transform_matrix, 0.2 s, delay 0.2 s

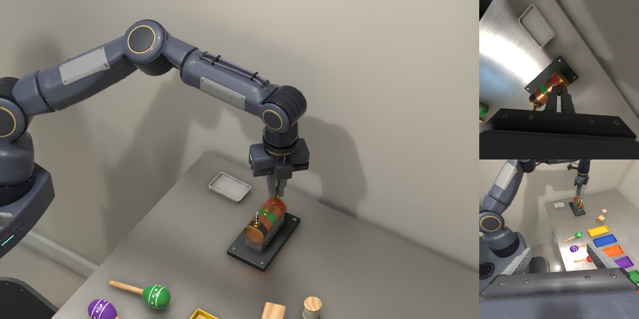R 363 -58 353, 12 72 -68, 99 -10 7, 110. L 587 447 117, 0 -1 -100, 62 78 -1, 7. Camera 1206 -476 1320, -43 56 -71, 78 63 2
right matrix: 0.015 0.993 0.117 0.363 0.683 -0.096 0.724 -0.058 0.730 0.069 -0.680 0.353; gripper: 0.110
left matrix: -0.783 0.622 -0.003 0.587 0.622 0.783 -0.005 0.447 -0.001 -0.006 -1.000 0.117; gripper: 0.007

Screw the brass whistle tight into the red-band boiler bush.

right matrix: 0.015 0.993 0.118 0.363 0.683 -0.096 0.724 -0.058 0.731 0.070 -0.679 0.353
left matrix: -0.052 0.999 0.001 0.587 0.999 0.052 0.004 0.448 0.003 0.001 -1.000 0.117; gripper: 0.004
